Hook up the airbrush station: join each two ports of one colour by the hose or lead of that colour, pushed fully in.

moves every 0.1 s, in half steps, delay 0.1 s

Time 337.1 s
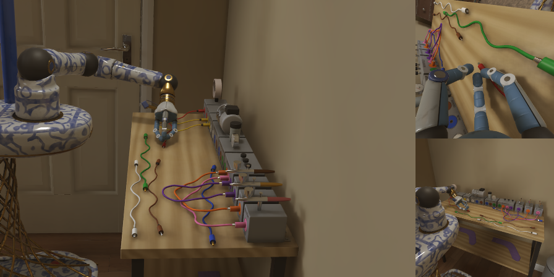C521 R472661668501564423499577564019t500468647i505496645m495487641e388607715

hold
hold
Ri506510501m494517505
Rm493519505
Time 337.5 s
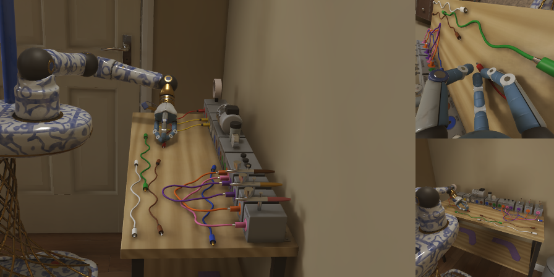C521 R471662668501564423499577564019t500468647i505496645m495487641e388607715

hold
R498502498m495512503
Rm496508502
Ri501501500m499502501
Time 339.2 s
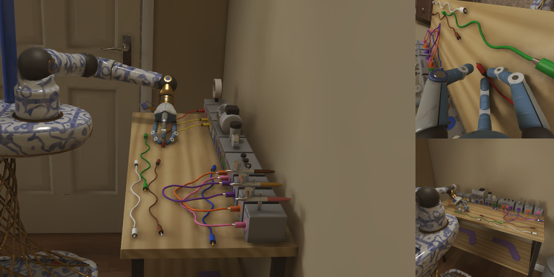C521 R471662668501564423499577564023t500468647i512506646m488506646e387608715

Ri500502501m500502501
Ri501503502m500503501
Ri501505503m500504502
Ri494500501m508500500
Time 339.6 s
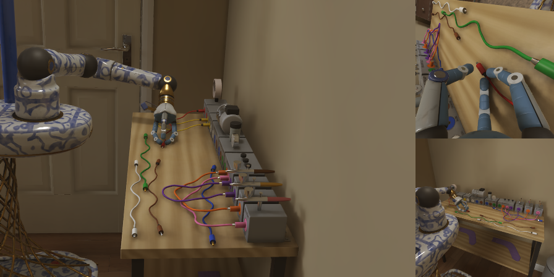C521 R471662668501564423499577564022t500468647i511506647m488506647e387608715

R498504498i489498499m513497498
Ri486496497m514497497
Ri483495493m517495494
Ri481496490m518495491
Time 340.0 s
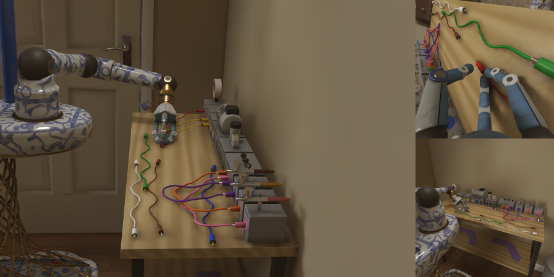C521 R471663668501564423499577564016t500468647i508503649m493503648e387608715

Ri484499491m517497490
Ri486503493m512501493
Ri489507494m509504494
Ri490509494m508506495
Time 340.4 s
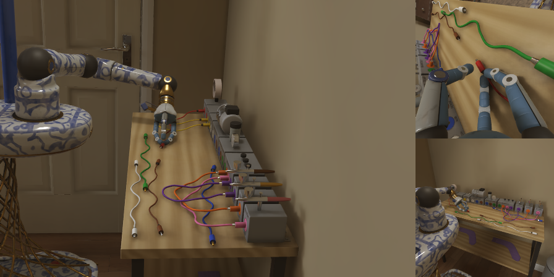C521 R471663668501564423499577564015t500468647i507503648m493503647e387608715

Ri490509494m508506495
hold
hold
hold
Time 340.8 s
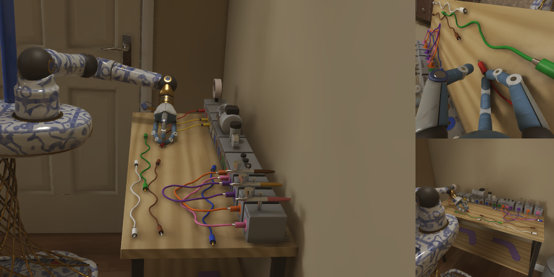C521 R471662668501564423499577564019t500468647i507507645m493507646e387608715

R498488498
R498470498
R498464498
R497468497
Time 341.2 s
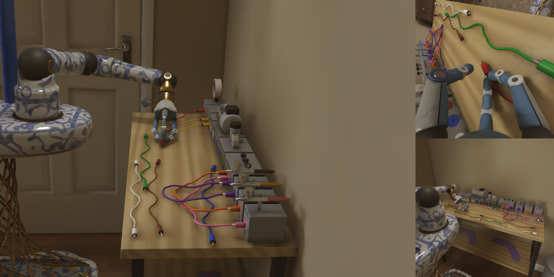C521 R471658668501564423499577564024t500468647i507512646m492512646e387606715

R497480497
hold
hold
hold
R502482509496496499500e509512496
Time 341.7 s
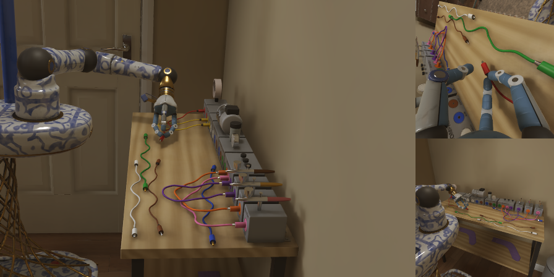C521 R471655668501564423499577564024t500468647i507512646m492512646e387603716

R504462521490490500500e500512498
R502454527484480499500
R500456527480472498500
R500456527478470497500
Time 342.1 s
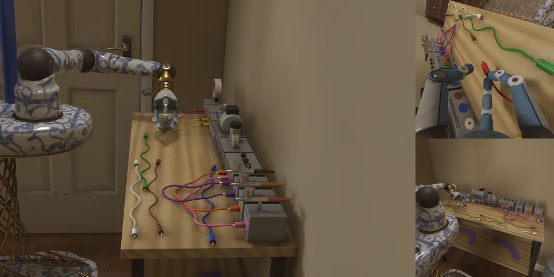C521 R472648672508559419494581558024t500468647i507512646m492512646e383604717

R500456527478470495500
R502456527479470493500e467528499
R503458531481468492500e468532497
R505460536487466495500
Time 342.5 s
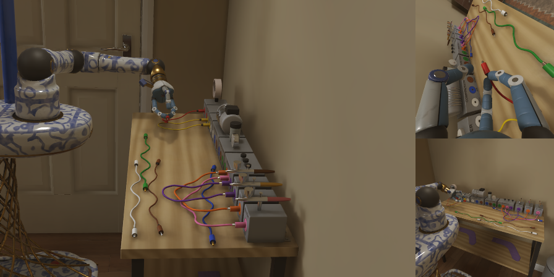C521 R473638679529545415486589542024t500468647i507512646m492512646e372607718

R506460540491464496500
R507462544495462497500
R510466549497462497500
R512470550497462497500e482502498
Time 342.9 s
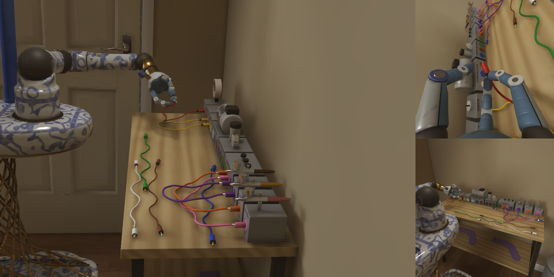C521 R476629688552537423479593531024t500468647i507512646m492512646e360606718

R513474552497462497500e484508497
R513484554499462496500
R514492556499462496500
R515502554498462498500
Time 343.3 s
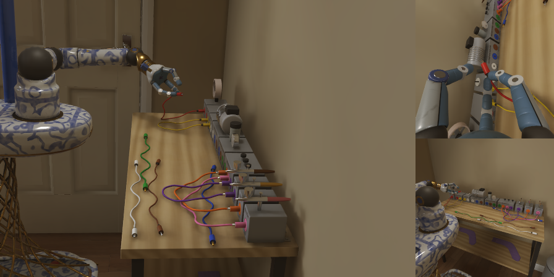C521 R480623701572534440474594522024t500468647i507512646m492512646e352605717

R517512555498462498500
R518522551500462498500
R516530548500462498500e508508502
R515536544500460498500e512506503
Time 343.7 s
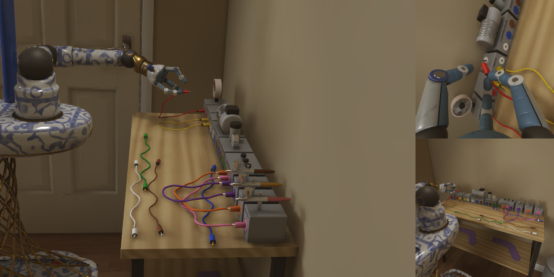C521 R484625714587532461470595513024t500468647i507512646m492512646e348602717

R517540543500460500500e520498504
R517544536501462504500i497488499
R516548528502464509500i496480497
R515552516503464515500i497478497m508498496
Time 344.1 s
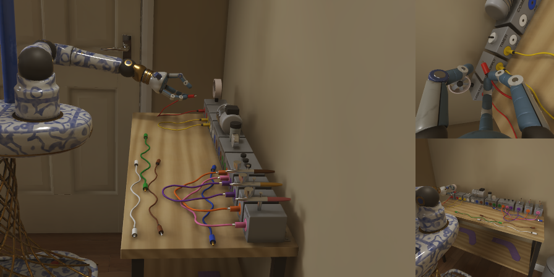C521 R488634725594532487468595503023t500468647i508511647m492511646e348596717

R515554507502466521500i492481493m505497498
R513554505501468523500i497501499
R513550507499468522500i500511501
R513544505500476518500i502513503m500499500
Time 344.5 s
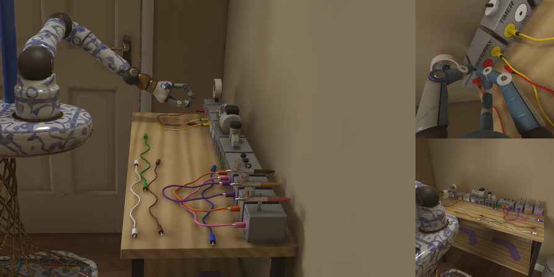C521 R492645729590543509457590494018t500468647i503489642m499508643e366569716

R516538501501486513500i502509502
R511524498500494508500
hold
R499500494i500504501
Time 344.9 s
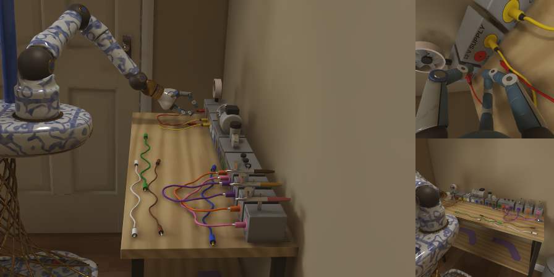C521 R495653731584551519450586488015t500468647i505499645m498510644e382562712

hold
hold
hold
hold
R501500494
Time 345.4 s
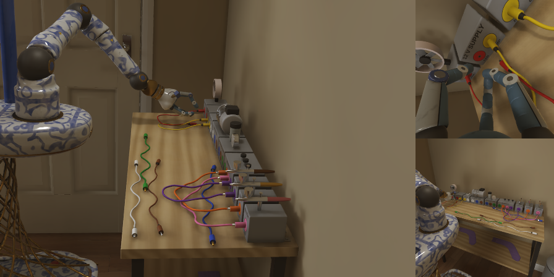C521 R495653731583552519449585488016t500468647i506500645m498510644e382562711

hold
hold
hold
R506496491
R514494491
